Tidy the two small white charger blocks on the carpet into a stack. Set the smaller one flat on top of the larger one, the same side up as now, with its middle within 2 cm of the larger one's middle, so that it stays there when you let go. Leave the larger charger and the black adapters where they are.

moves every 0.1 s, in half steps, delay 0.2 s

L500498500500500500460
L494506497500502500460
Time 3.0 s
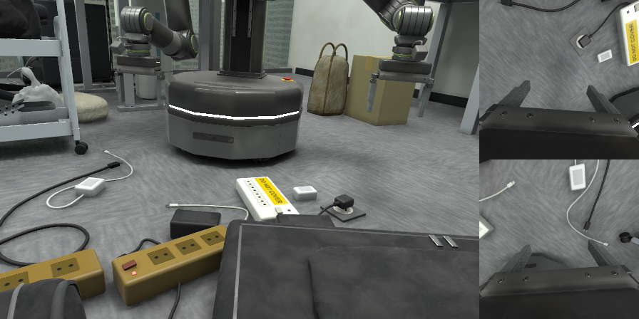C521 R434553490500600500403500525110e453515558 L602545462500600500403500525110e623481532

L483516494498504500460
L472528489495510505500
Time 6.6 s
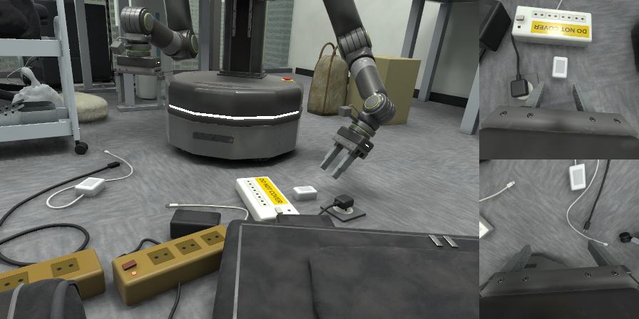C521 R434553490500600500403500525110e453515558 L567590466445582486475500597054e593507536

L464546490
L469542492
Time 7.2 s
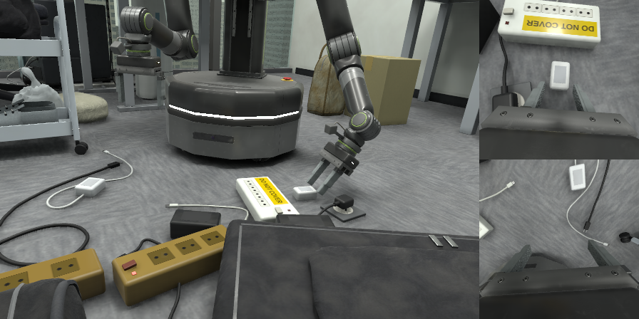C521 R434553490500600500403500525110e454515558 L557603464444582486475500597054e582511527

L496502499
hold
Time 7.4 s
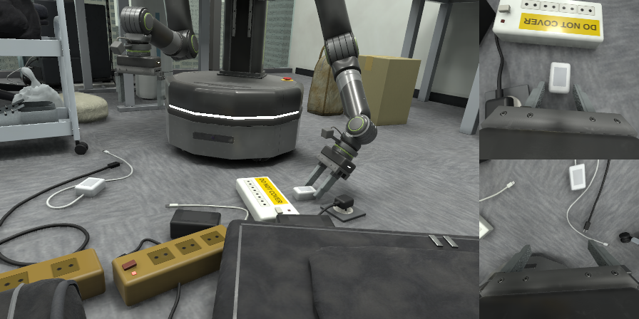C521 R434553490500600500403500525110e454515558 L556605464444582486475500597054e581511525

L500498500500500500474
hold
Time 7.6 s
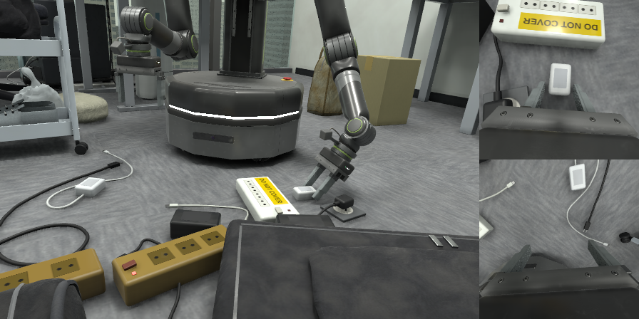C521 R434553490500600500403500525110e454515558 L556605464445582486475500597054e580511525

hold
hold
hold
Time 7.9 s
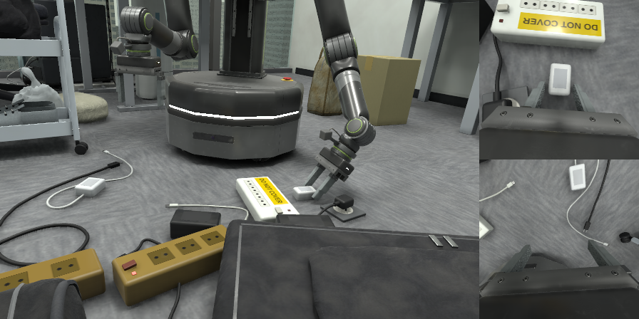C521 R434553490500600500403500525110e454515558 L556605464444582486475500597054e580511525

hold
hold
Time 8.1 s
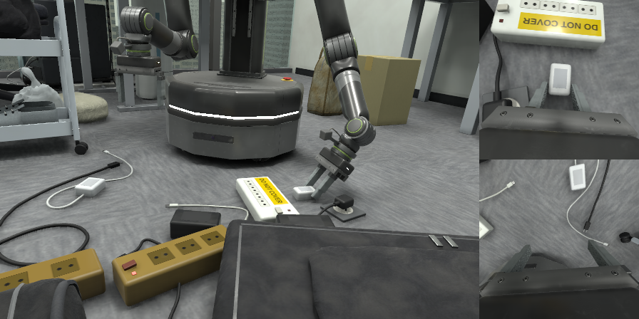C521 R434553490500600500403500525110e454515558 L556605464444582486475500597039e580511525

hold
R505504491498496498460 L500480502
R510512483496490497460 L500458502
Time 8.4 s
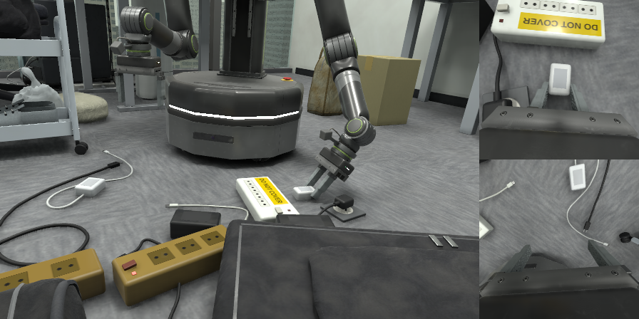C521 R434553490500600500403500525110e454515558 L556605464444582486475500597039e580511525

R512514480492482497460 L500436500
R512512480487474496460 L492422499
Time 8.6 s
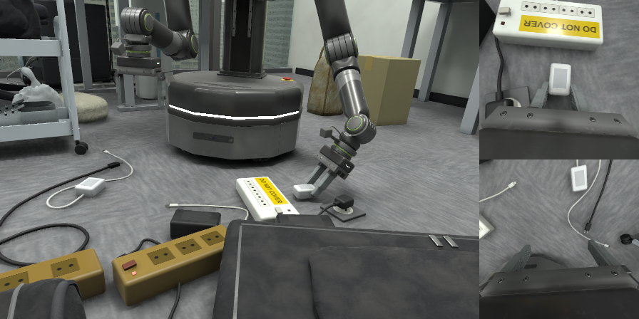C521 R435555488501600498402502520099e454515557 L556599464445582486475500597039e583511529

R512512480487470494463 L471422498500504500500
R510512483487468492500 L449434498500508502500
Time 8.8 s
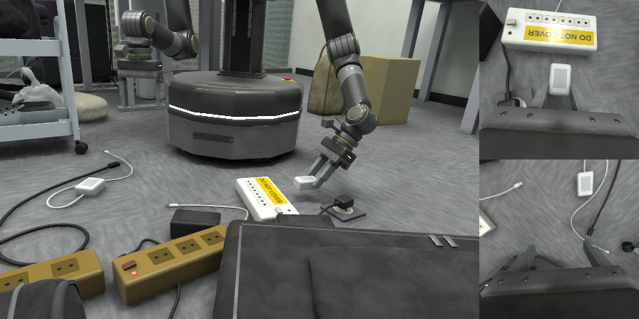C521 R436556486503600495401504512077e454515558 L555593464445582486475500597039e586510534

R510510483487466492500 L429458497500512502500
R510510485485468494500 L417480497500516500500
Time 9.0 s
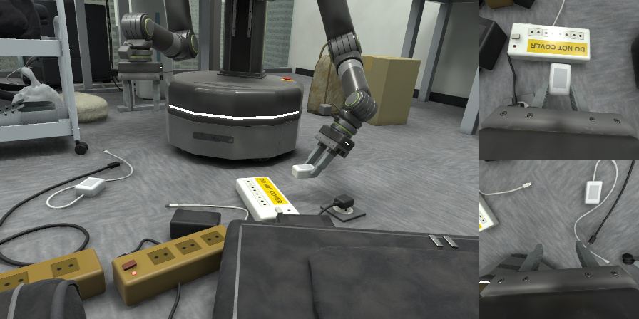C521 R437557484507599491400507499054e453515558 L550585464444582487478500597039e586510537

R510510485485468494500 L411492495498518500500
R510510485487468492500 L411498497500518500500
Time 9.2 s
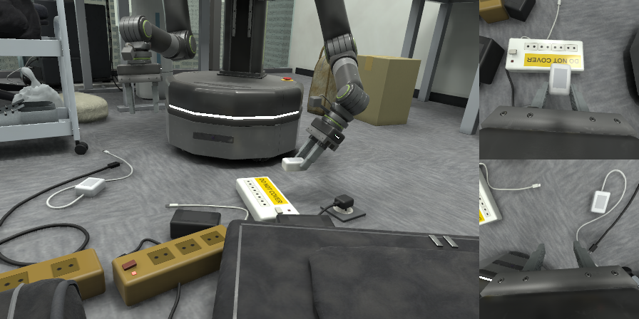C521 R439559482511598486401509486054e451516559 L541583463444582491483500599039e581512536

R510508483487468492500 L411498497500520502500
R512508484485468492500 L411498497500520500500
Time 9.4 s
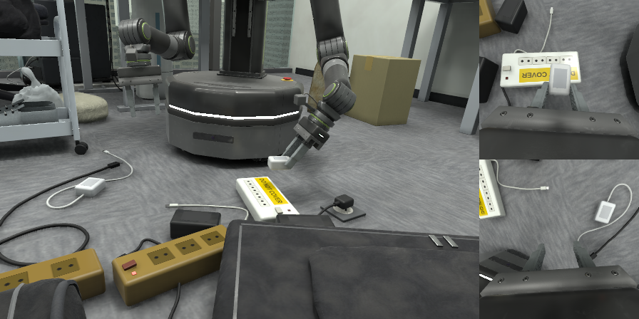C521 R440560480516597483404511473054e450516559 L531583463443582494490500600039e574514534

R510508485485468492500 L411500497500520500500
R510510487487468494500 L411500497500520500500
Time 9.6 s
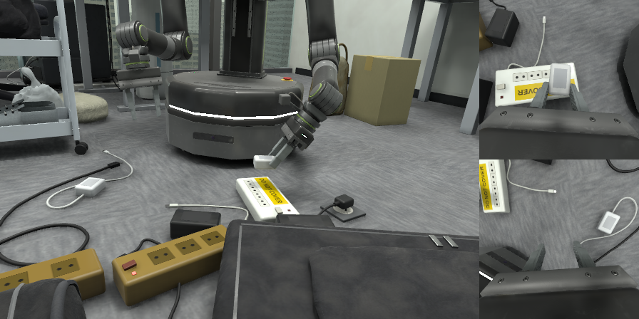C521 R441561478521596480409512461054e448516559 L521583463443582499498500600039e566516531

R512510484487468494500 L411498497500520500500
R512508484485468492500 L413498497500520500500
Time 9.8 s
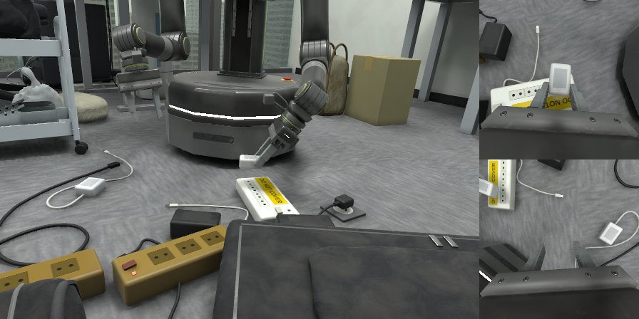C521 R442562477526594479415512449054e446516559 L511583462443582504506500600039e558516528

R510508485485468492500 L413500497500520500500
R510508487487468494500 L413500497498520500500
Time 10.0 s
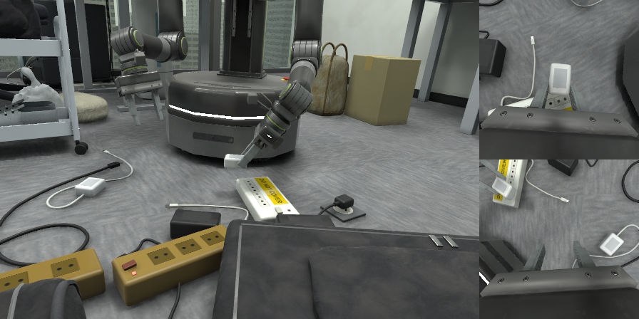C521 R444563475531592477422511439054e443516558 L502583462443582508514500599039e551516524

R512508486487468494500 L413498495498520500500
R512508486485468492500 L413498495500518500500
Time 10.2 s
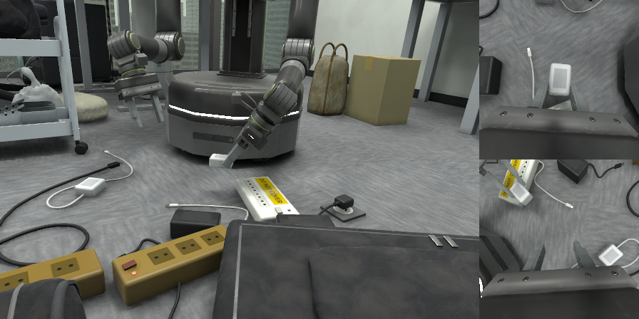C521 R445564473536590477430510429054e441516557 L492584462444582512521500598039e544515520

R512508486485468492500 L413498497500514500500
R510510487487468494500 L419498496500510500500
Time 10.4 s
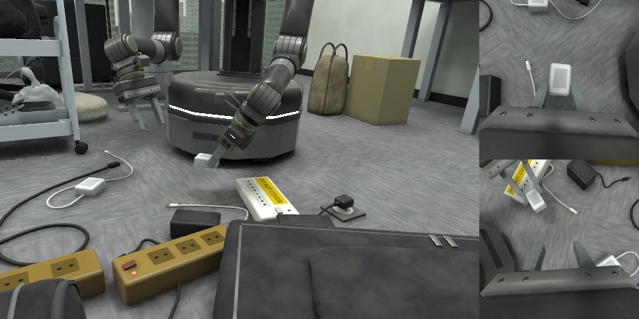C521 R446565472542588477440508420054e439516556 L482584461445582516528500596039e537512515

R512510484487468494500 L435498496
R514510484489472493500 L453498498500502500500
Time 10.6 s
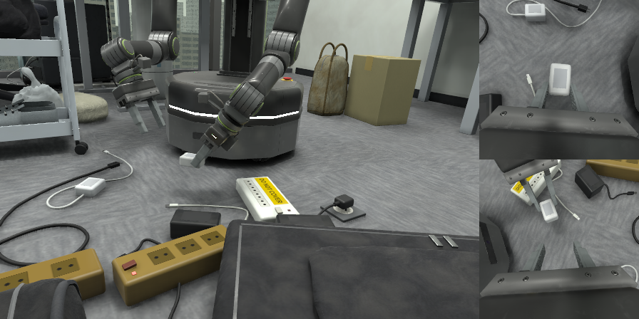C521 R447567470547585478451505413054e437516553 L473584461446582519532500595039e531510511

R512510484491480495500 L478498499
R510512485494488497500
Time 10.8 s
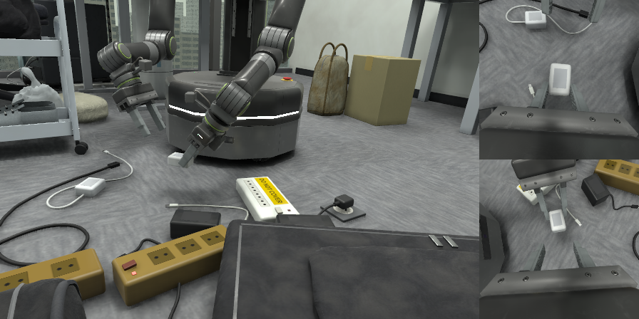C521 R449568468552583480461502408054e435515550 L467584460446582519533499594039e527508508

R507508489496494499500
hold
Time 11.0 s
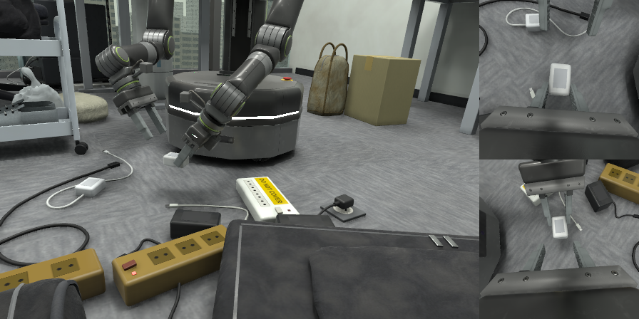C521 R450570466554582481466500406054e435514548 L466584460446582519533500594039e526507508

L500498500
hold
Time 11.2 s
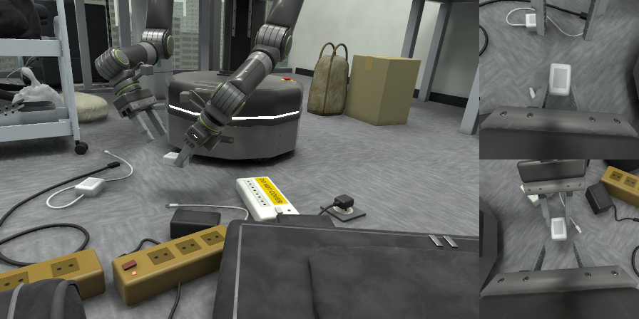C521 R450570466554582481467500406054e435514547 L467584460446582519533500594039e526507508

R502500500
R508510497
R514520496
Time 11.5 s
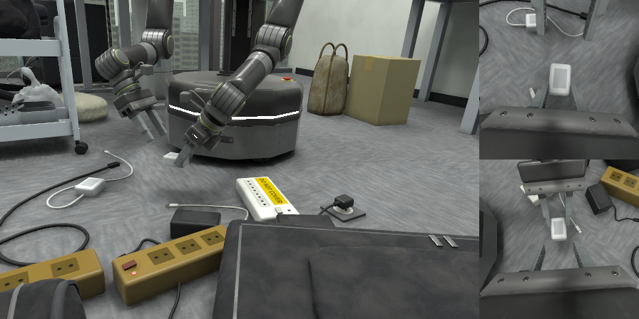C521 R450570466554582481467500406054e435514547 L466584460446582519533500594039e526507508

R521534493
R529542490
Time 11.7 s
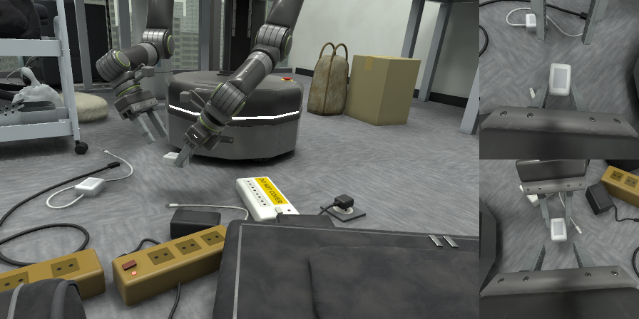C521 R452573465554582481467500406054e436514547 L466584460446582519533500594039e526507508

R527538492
R519530493
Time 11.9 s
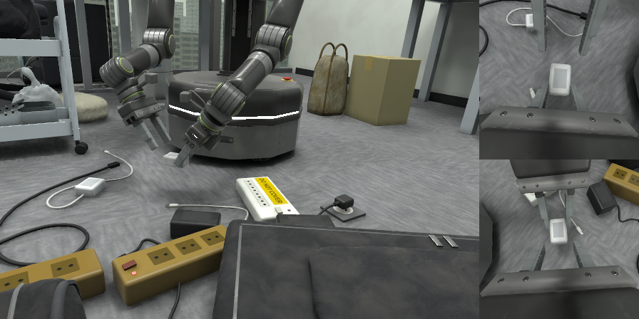C521 R456579464555582481467500406054e437514544 L466584460446582519533500594039e526507508

R517524494
R516520496
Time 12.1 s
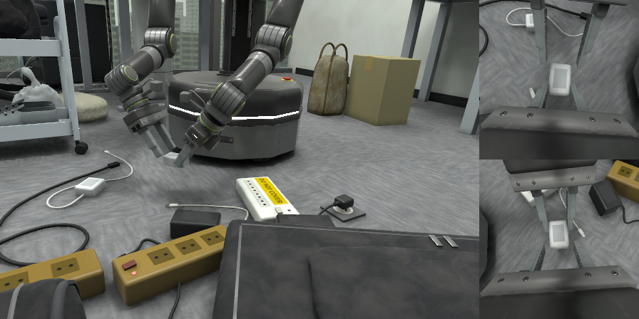C521 R458582463554582481467500406054e438513543 L466584460446582519533500594039e526507508

R508510499
hold
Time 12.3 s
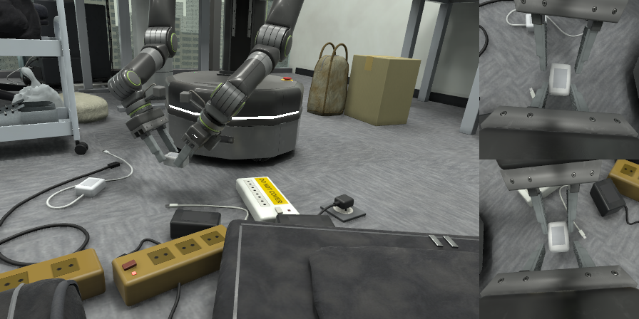C521 R459584463554582481467500406054e439513541 L466584460446582519533500594039e526507508

hold
R500498500500500500474
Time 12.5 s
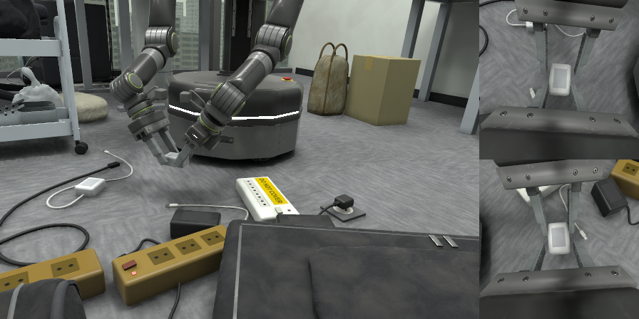C521 R459584463554582481467500406054e439513541 L466584460446582519533500594039e526507508

hold
hold
hold
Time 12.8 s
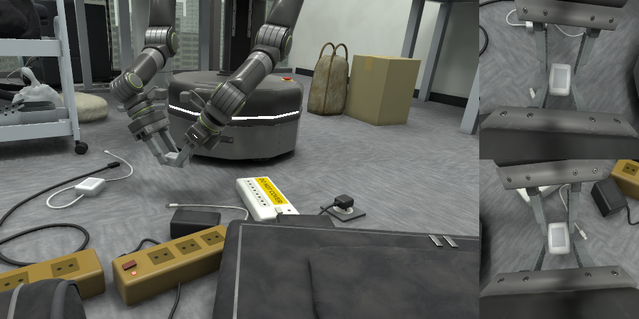C521 R459584463554582481467500406046e439512541 L466584460446582519533500594039e526507508

hold
hold
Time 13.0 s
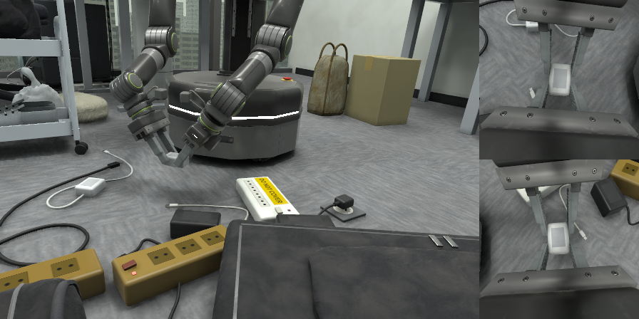C521 R459584463554582480467500406039e439512541 L466584460446582519533500594039e526507508

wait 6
L500498500498500500527
hold
hold
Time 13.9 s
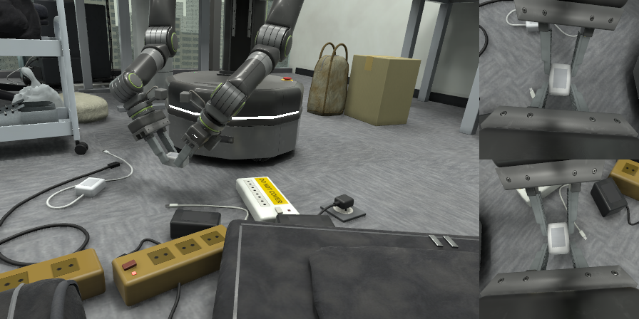C521 R459584463554582480467499406039e439513541 L466584460446582519533500594039e526507508

hold
hold
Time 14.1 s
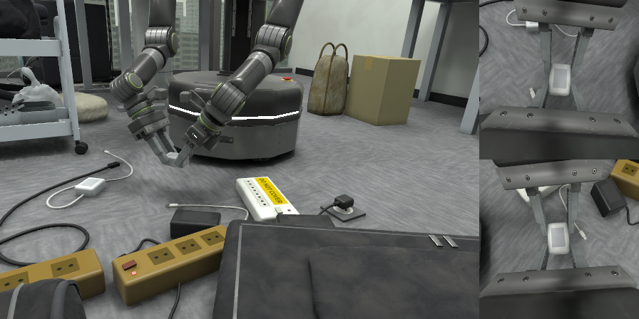C521 R459584463554582480467499406039e439513541 L466584460446582519533500594043e526507508

hold
hold
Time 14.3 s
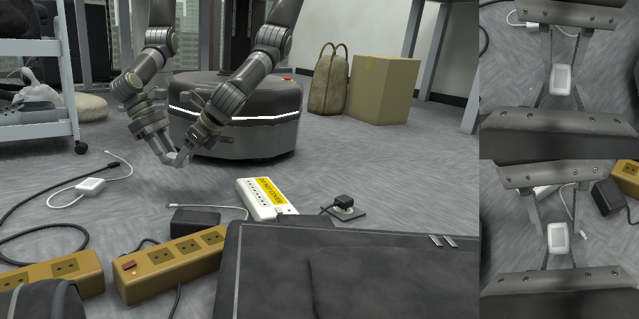C521 R459584463554582481467500406039e439512541 L466584460446582519533500594066e526507508

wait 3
R490496503 L504492499
R475496509 L512484496
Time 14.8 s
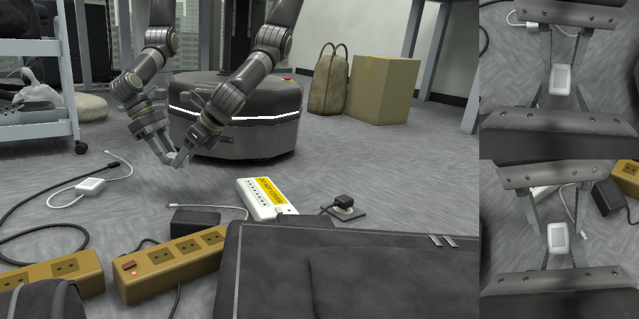C521 R459584463554582481467500406039e439512541 L466584460446582519533500594066e526507508

R459496513500506500500 L519470493
R449496513500518500500 L527456490
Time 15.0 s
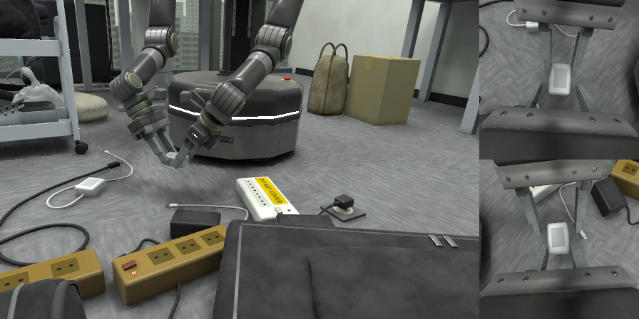C521 R458584463554582481467500406039e437513542 L467583460446582519533500594066e527508509

R447496509500528500500 L533450490
R454496504500534500500 L535448489
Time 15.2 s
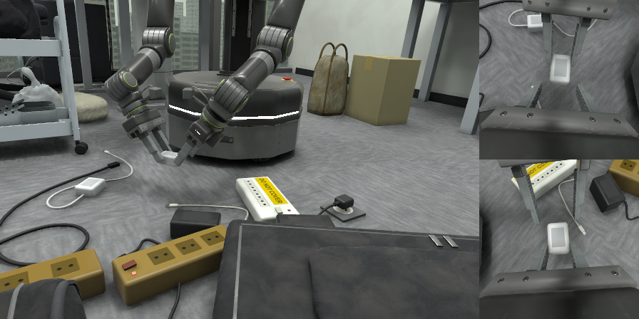C521 R453583465553582479463500407039e435514545 L469579459446582519533500594066e529509511

R462498501500536500500 L535448489
R466500498500536500500 L533446488
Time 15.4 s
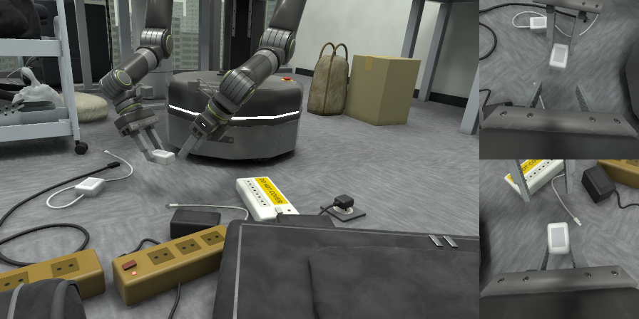C521 R447583466551582473452500412039e433515549 L473574458446582519533501594066e532510513

R463500497500538500500 L529454490
R463500495500538500500 L523466493
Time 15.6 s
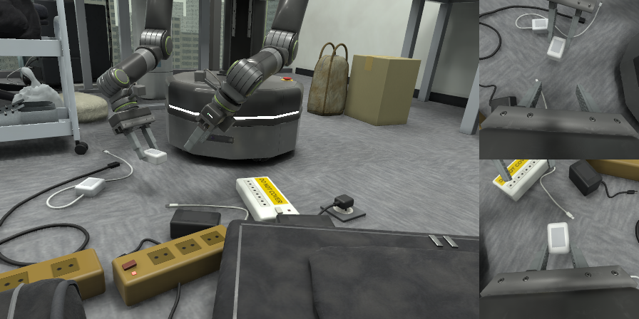C521 R443583465546582466441500420039e432515553 L477568456446582518533501594066e534511513

R463500495500536500500 L514478496
R463500495500536500500
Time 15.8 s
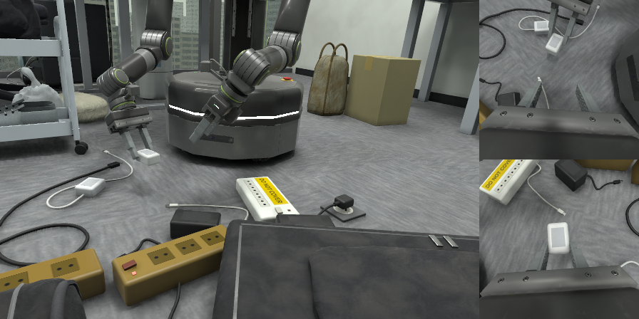C521 R439583465541582460429500429039e432516555 L480563455446582519533500594066e536511513

R463500495498536500500
R463500493498536502500
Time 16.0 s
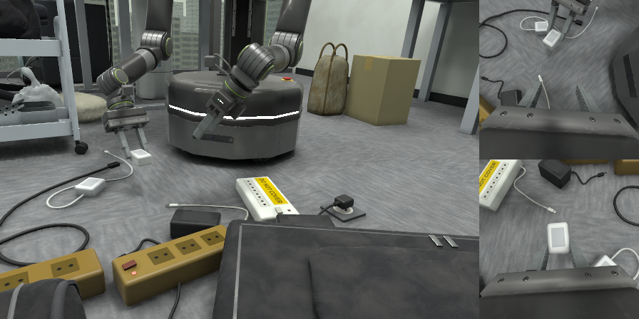C521 R435584464535582455420501439039e432516557 L481561455446582519533500594066e536511513

R461502495500536502500
R463500495500536500500
